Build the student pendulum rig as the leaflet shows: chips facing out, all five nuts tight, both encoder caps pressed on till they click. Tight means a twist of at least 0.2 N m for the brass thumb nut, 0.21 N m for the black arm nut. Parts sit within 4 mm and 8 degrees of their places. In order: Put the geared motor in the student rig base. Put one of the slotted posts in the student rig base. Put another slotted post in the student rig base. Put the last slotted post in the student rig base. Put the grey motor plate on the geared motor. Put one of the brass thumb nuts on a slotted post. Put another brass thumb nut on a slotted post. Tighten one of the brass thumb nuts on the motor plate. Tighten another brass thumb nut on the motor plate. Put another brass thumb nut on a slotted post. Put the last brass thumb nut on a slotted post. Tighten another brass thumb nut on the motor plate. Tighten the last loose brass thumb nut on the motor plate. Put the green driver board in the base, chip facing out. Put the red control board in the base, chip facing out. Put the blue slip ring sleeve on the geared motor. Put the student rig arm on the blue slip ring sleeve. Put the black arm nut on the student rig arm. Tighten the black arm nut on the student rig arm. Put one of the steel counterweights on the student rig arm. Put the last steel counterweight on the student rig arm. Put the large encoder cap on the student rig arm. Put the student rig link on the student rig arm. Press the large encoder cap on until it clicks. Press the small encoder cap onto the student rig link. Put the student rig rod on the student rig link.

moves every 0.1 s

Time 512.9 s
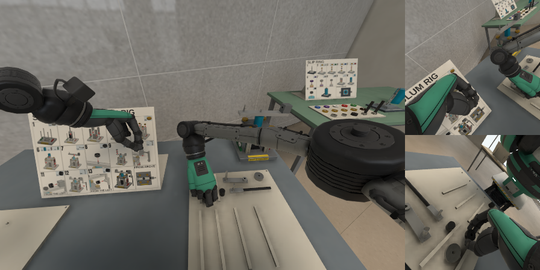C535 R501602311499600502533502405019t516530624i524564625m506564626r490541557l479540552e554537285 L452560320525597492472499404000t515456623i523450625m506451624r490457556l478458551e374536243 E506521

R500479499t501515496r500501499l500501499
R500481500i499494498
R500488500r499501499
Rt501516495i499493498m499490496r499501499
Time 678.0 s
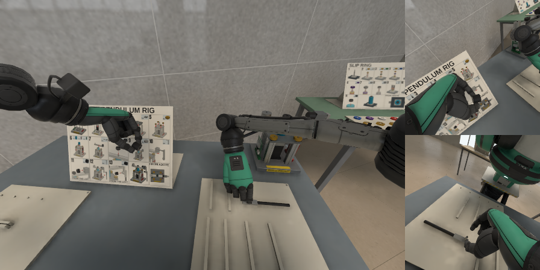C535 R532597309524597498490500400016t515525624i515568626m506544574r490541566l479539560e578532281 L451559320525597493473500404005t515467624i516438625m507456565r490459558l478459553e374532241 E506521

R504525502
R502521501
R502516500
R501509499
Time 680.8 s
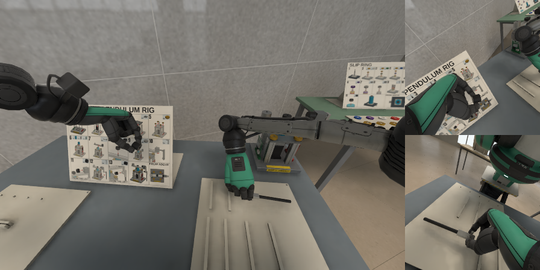C535 R532596307524597497487500401004t514531625i516556626m507545565r490541558l479540553e579531280 L451558320525597493473500404005t515467624i516438625m507456565r490459558l478459553e374532241 E506521

R489495479500507500500
R488499477500507500500
R488501477500507499500i501493498m500500501r500500501l500500501e508498496
R488502478500507499500e504497498
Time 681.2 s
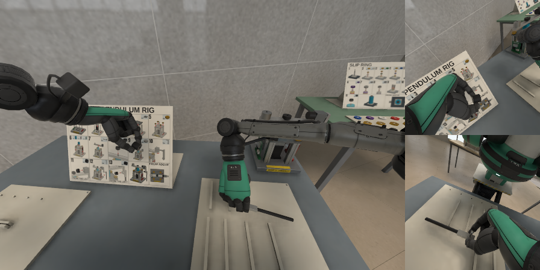C535 R527595298524597496477501403004t515531625i516556626m507544566r490541559l479540553e582531279 L451558320525597493473500404005t515467624i516438625m507456565r490459558l478459553e374532241 E506521

R489506481500507500500i501492498
R491512484500506500500
R495514491
R499514497
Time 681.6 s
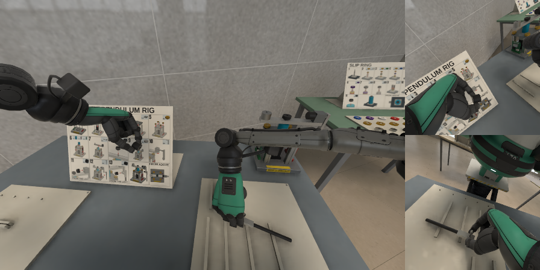C535 R523600291524597494470501405003t515532625i516556626m507544567r490541559l478540554e583532279 L451559320525597493473500404005t515467624i516438625m507456565r490459558l478459553e374532241 E506521

R500512500
R500509500
R500505500
hold
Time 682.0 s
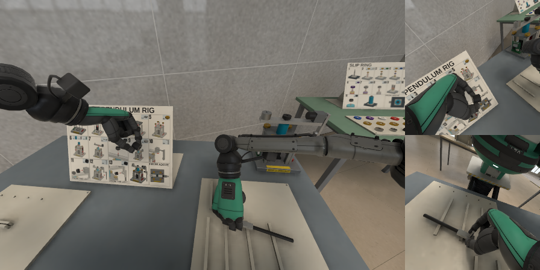C535 R523604291524597494470501405003t515531625i516556626m507544567r490541559l478540554e583534279 L451558320525597493473500404005t515467624i516438625m507456565r490459558l478459553e374532241 E506521

hold
hold
Rt501504499i501496499
Rt499500500i500499500
Rt500499500i500501500
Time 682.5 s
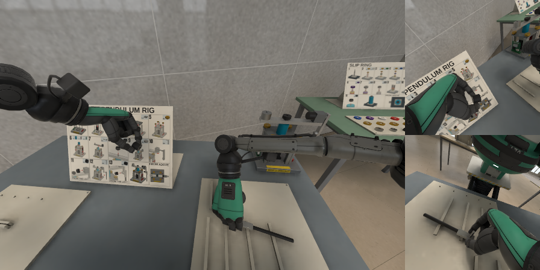C535 R523604291524597494470501405004t515531625i516557627m507544567r490541559l478540554e583534279 L451558320525597493473500404005t515467624i516438625m507456565r490459558l478459553e374532241 E506521

Rt500498500i500501500
Rt501498500i500502500
Rt500497500i499503500
Rt500493499i499510499m500500502r500500502l500500502
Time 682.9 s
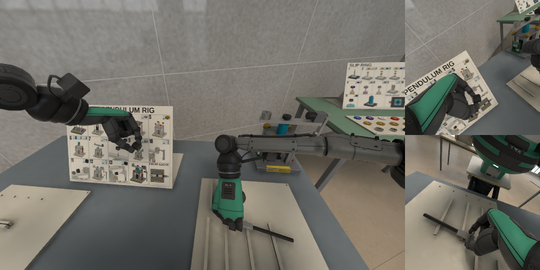C535 R523604292524597494470501405008t515528625i516559626m507544567r490541559l478540554e583534279 L451559320525597493473500404005t515467624i516438625m507456565r490459558l478459553e374532241 E506521

Rt500495499r500499504l500500503
Rt500499499m500500502r500499505
Rt500502500i500502500m500500502r500499503
R500501500499500498500m500500502r500500502l500500502
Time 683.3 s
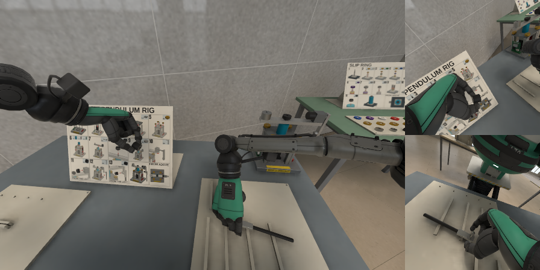C535 R523604292524597494470501405016t515525624i515568626m507544569r490540564l478540557e583534279 L451559320525597493473500404005t515467624i516438625m507456565r490459558l478459553e374532241 E506521

R500502501498501494500m500500502r500500502
R500503502498501492500m500500502
R500503502498501493500m499500502l501499501e488497504
R501502501499501495500m499500502
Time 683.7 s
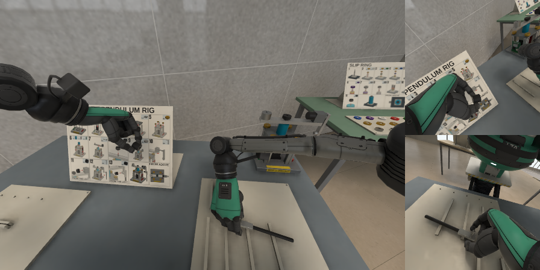C535 R524605292533594490469501405015t515526624i515568626m506544572r490540566l478540559e579535281 L451559320525597493473500404005t515467624i516438625m507456565r490459558l478459553e374532241 E506521

Rm500500502
hold
Rt500503500i500496500
Rt500505500i500494500m500500501
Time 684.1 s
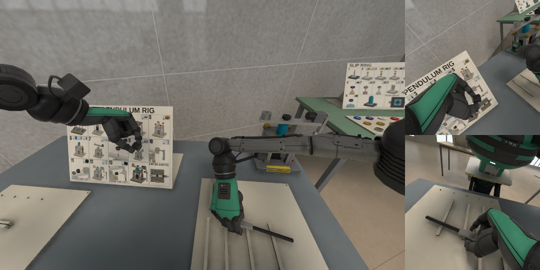C535 R524605292535593490468502405012t515527624i515566626m507544574r490540566l479539559e578534281 L451559320525597493473500404005t515467624i516438625m507456565r490459558l478459553e374532241 E506521

Ri500494500
Rt500504500i501494500
Rt500504500i501494500
Rt500504500i501494500
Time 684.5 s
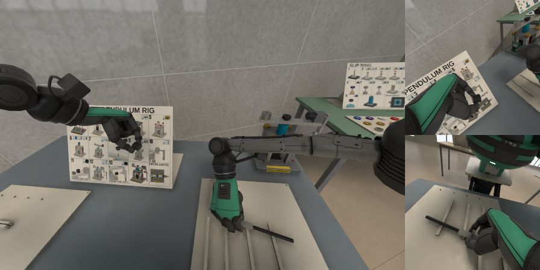C535 R524605292534593490468502405004t515532625i516559626m506544574r490540566l479539559e578534281 L451559320525597493473500404005t515467624i516438625m507456565r490459558l478459553e374532241 E506521

Rt499500500i500498499
Rt500504499i500494498m500500499r500500499
Rt500509497i501490496m500500497r500500497l500500498
Rt501512496i502488496
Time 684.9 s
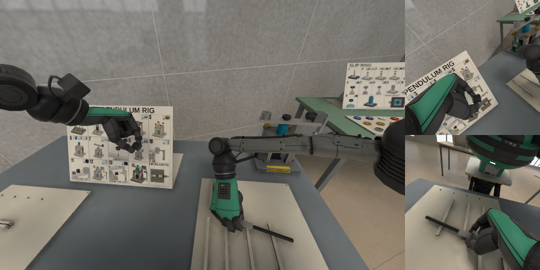C535 R524605292534593490468502405003t515533624i516557625m506544572r490540564l479539558e578534281 L451559320525597493473500404005t515467624i516438625m507456565r490459558l478459553e374532241 E506521

Ri502489496m500500497r500500497l501500497
Rt501512496i502488496m500500497r500500497l501501498
Rt501512497m500500497r500500497l501501498
Rm500500497r500500497l500500498
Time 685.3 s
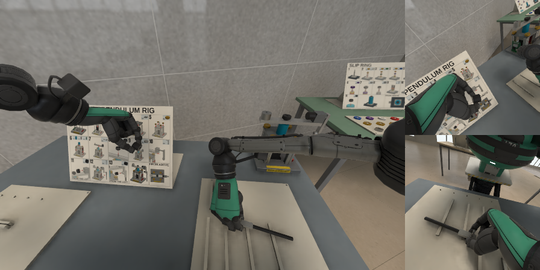C535 R524605292534593490468502405002t515533624i516557626m507544569r490540561l479540555e578534281 L451559320525597493473500404005t515467624i516438625m507456565r490459558l478459553e374532241 E506521

hold
Rm500500497r500501497l500500498
hold
Rm500500497r500501498l500501498
hold
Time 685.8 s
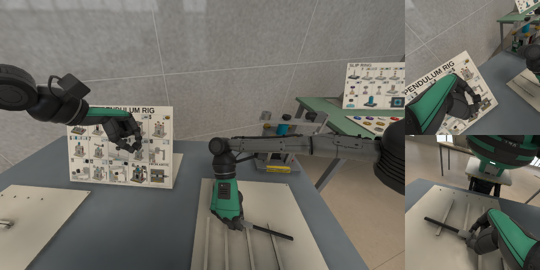C535 R524605292534593490468502405002t515533624i516557626m507544565r490541557l478541552e578534281 L451559320525597493473500404005t515467624i516438625m507456565r490459558l478459553e374532241 E506521

Rm500501497r500501499
hold
R500499500
R500494500t502512496r499501499l500501499
R500486500
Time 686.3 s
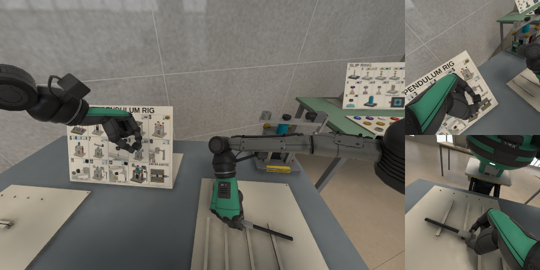C535 R524604292534593490468502405003t515533624i516557626m507545563r490542556l478542551e578534281 L451559320525597493473500404005t515467624i516438625m507456565r490459558l478459553e374532241 E506521

R500476499
R501468499
R501462499e504482497
R501460499e502480497
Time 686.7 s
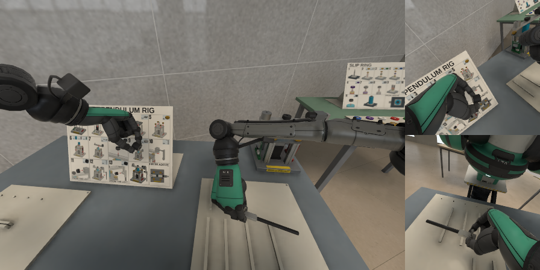C535 R524590292534593490468502405003t515533624i516557626m507545563r490542556l478542551e580528280 L451559320525597493473500404005t515467624i516438625m507456565r490459558l478459553e374532241 E506521

R500458500e502480496
R500459500e501482496
R501463499e500485497
R501469499e500487497
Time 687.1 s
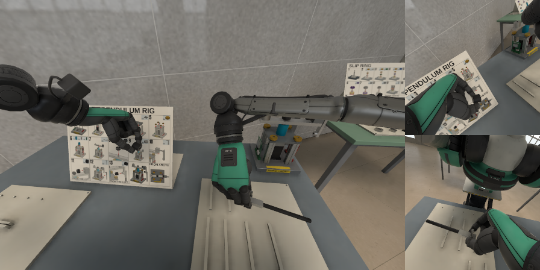C535 R524573292534594490468502405003t515533624i516557626m507545563r490542556l478542551e581521278 L451559320525597493473500404005t515467624i516438625m507456565r490459558l478459553e374532241 E506521

R500482499
R500494500
hold
R500500500
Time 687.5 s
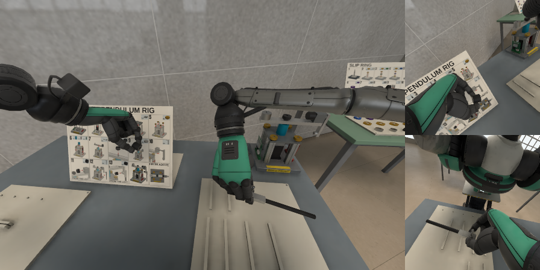C535 R524570292534593490468502405003t515533624i516557626m507545563r490542556l478542551e581519277 L451559320525597493473500404005t515467624i516438625m507456565r490459558l478459553e374532241 E506521

hold
R502499501499504500500
R504499503498509500500
R505499505498513500500
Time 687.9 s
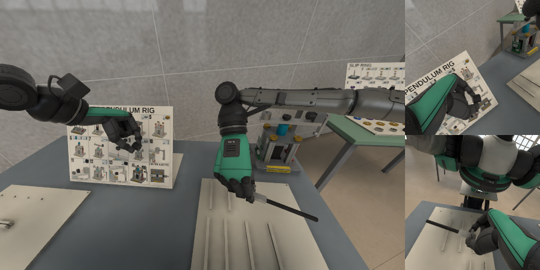C535 R525570292533593485460500408003t515533624i516557626m507545563r490542556l478542551e582519277 L451559320525597493473500404005t515467624i516438625m507456565r490459558l478459553e374532241 E506521

R506498506497516501500
R507498506497518501500
R508498506497518501500e515502493
R507499506497518501500e515501492
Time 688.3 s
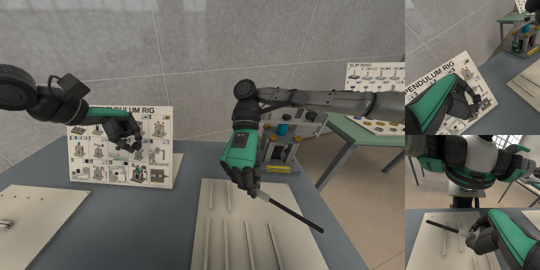C535 R528569295526593474438495422003t515533624i516557626m507545563r490542556l478542551e588521275 L451559320525597493473500404005t515467624i516438625m507456565r490459558l478459553e374532241 E506521

R507498506497519501500e516501491
R508499506497519501500e516502491
R508498506497519501500
R508498505497518500500
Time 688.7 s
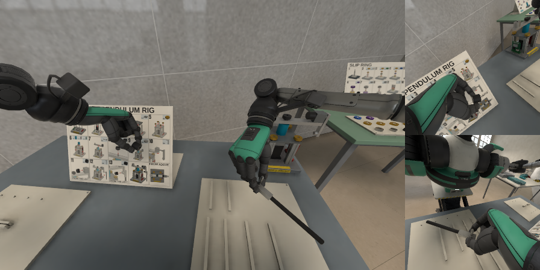C535 R531569297516592463419491442003t515533624i516557626m507545563r490542556l478542551e595522271 L451558320525597493473500404005t515467624i516438625m507456565r490459558l478459553e374532241 E506521

R508499505497518500500
R507499505497518501500
R507498506497519501500e518509487
R508498506497519501500e518512487
